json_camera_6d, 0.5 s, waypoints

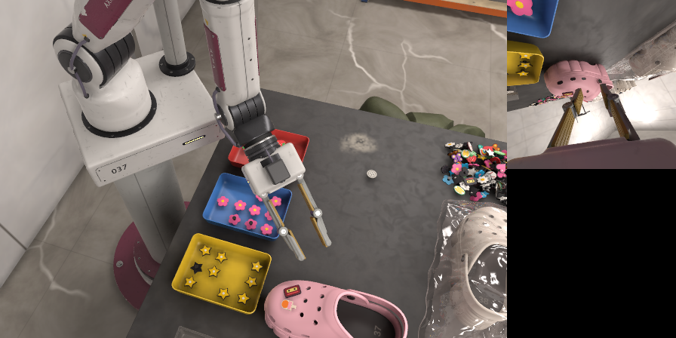R 102 134 770, 45 89 1, 89 -45 10, 41. Camera 829, -1 -58 -82
{"arm": {"position": [0.102, 0.134, 0.770], "rotation": [-0.091, 0.033, 0.995, 0.886, -0.453, 0.096], "gripper": 0.041}}

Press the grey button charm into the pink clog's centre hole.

{"arm": {"position": [0.207, 0.034, 0.875], "rotation": [-0.561, 0.088, 0.823, 0.513, -0.743, 0.430], "gripper": 0.041}}
